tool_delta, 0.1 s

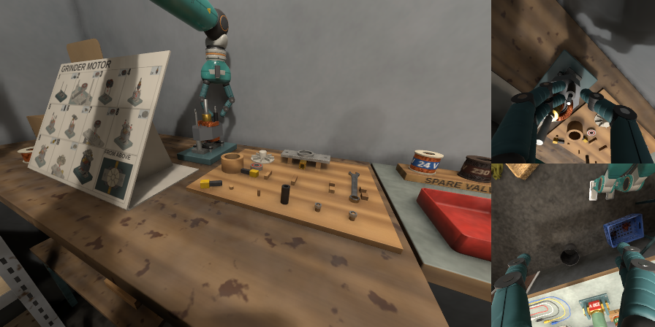R 393 0 -202, 0 100 0, -71 0 70, 126, tips 0 -75 146, 12 74 147, -12 74 147. L -95 65 592, -5 100 0, 97 5 25, 22, tips 0 19 145, 12 -19 147, -12 -19 147. Base. Head 44 23. Camera 194, 0 38 92, 100 0 0

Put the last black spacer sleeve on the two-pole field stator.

R500500500 L498499475500500500501t500500500i500499500m500499500 B500500500
